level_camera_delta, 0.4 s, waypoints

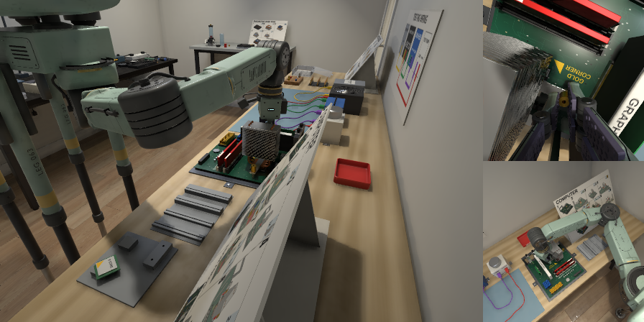R 75 352 687, -1 100 -4, -2 4 100, 10. Base. Camera 410, 0 51 86, 100 -1 0

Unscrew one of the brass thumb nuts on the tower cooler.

R501500500500424504515
